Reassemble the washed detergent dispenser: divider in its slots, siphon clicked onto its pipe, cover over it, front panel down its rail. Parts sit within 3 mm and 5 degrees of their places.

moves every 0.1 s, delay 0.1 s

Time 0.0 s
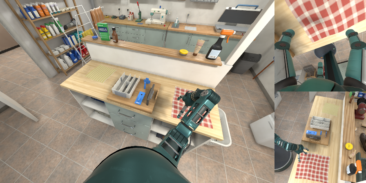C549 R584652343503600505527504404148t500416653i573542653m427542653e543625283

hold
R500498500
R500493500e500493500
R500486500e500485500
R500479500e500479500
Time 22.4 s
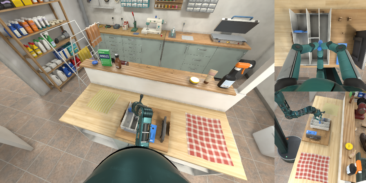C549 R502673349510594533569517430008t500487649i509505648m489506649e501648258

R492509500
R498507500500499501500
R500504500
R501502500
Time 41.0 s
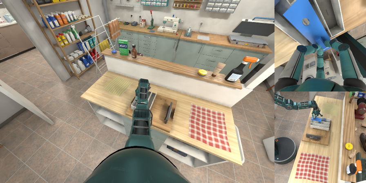C549 R507681378494597478508478403005t500494650i518511652m495503649e505618308

R522500492499504500500 B506500522
R523499493500504500500 B507500523
R523500491500504500500 B506500522
R522500491500504500500 B506500520
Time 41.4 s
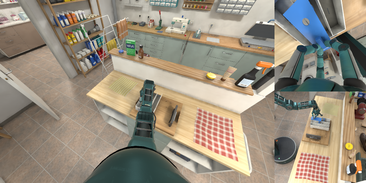C549 R516681375493597477503478403005t500494650i518511652m495503649e509621306

R522500491500504500500 B505500518
R521499492500504500500 B505500516
R519500493500504499500 B504500513
R516500495500503499500 B503500510
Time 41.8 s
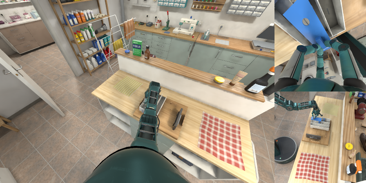C549 R525681371491597478497478403005t500494650i518511652m495503649e514623302

R513500496500502500500 B501500506
R510499497500502500500
R509499497500502500500
R507499498
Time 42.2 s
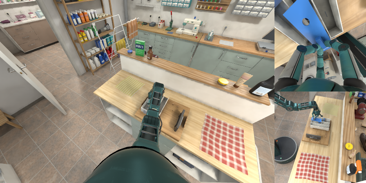C549 R531681369491597478494478403005t500494650i518511652m495503649e516624301

R504499499
R502500500
hold
hold
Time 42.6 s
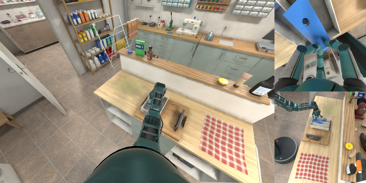C549 R533681369490597478493478403005t500494650i518511652m495503649e517624301

hold
R499500500502500499500
R497501501504500498500
R497502501504500498500
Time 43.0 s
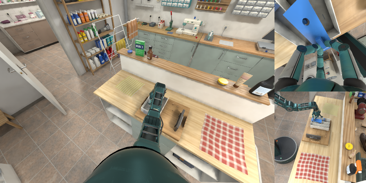C549 R533681369491597479492479403005t500494650i518511652m495503649e517624301

R498504500503500498500
R499506500
R499508500
R500509500
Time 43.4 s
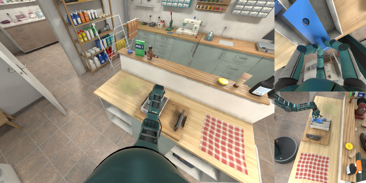C549 R532683369493598484492483402005t500494650i518511652m495503649e516627298

R500510500
R500512500
R500512500
R500510500
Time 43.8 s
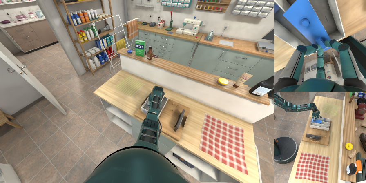C549 R532687369493598483492483402005t500494650i518511652m495503649e515627298

R500508500
R500503500
R500501499
hold
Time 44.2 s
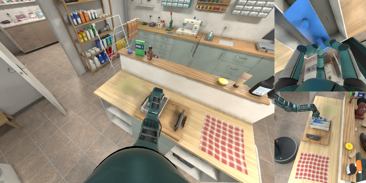C549 R532690370493598484492483402005t500494650i518511652m495503649e516627299

hold
R500500500
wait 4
Rt500520486i467481476m524486479
Rt500500496i484490491m505497494
R500501500t500482501i500500499m486508502
Rt500479502i504502500m481511504
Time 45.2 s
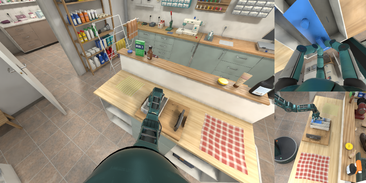C549 R532690369493598484492483402007t500493650i519511652m495503649e516627298

Rt500481503i504503500m481511504
Rt500485503i504502500m489506502
Rt500488503i502501500m497502500
Rt500490503m501500500
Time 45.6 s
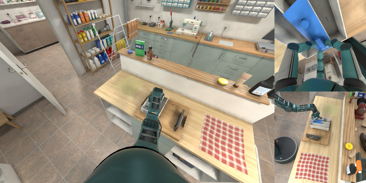C549 R532689370494599484492484402035t500477650i522513652m476514652e516627299

R500503500t500491504i499500500
R500502500t500492504m502499500
Rt500492504
R500502501
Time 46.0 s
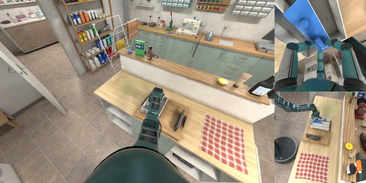C549 R532689370494599484492484402036t500474652i522513652m477513652e516627299

hold
R500502500t500493503
hold
Rt500494502
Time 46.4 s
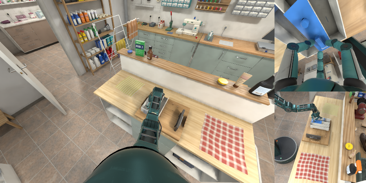C549 R532688370494599484492484402036t500473653i522513652m478513652e516627298

hold
Rt500495501
Rt500496501
hold
R500502501
R500494500t500497501
R500484500499499500500t500495501i502501500m498501500
R505481498500494498500t500497499i504503500m496503500
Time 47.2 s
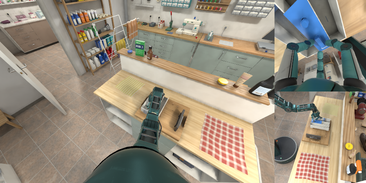C549 R532688369493598484492483402038t500470654i522513652m478513652e515627298

R511485495501487496500t500499498
R514492492500483495500t500501499
R515496492500482495500
R515499492500482495500
